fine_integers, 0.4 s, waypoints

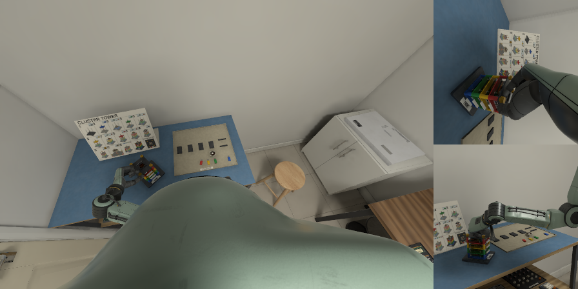R 472 361 156, 45 -56 -70, 78 62 0, 12, tips 20 34 149, 21 78 150, 8 52 89, -13 48 80. Base. Camera 98 -13 941, 52 -11 -85, -20 -98 0
47176,36132,15568,10337,21498,-4377,1173,1953,3424,14853,2060,7778,14989,820,5236,8949,-1333,4817,7964,0,0,0

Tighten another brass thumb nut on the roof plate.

47001,36028,15523,7503,22444,-3095,1142,1993,3381,14828,2055,7856,14959,738,5239,8955,-1337,4834,7896,-1,0,-8
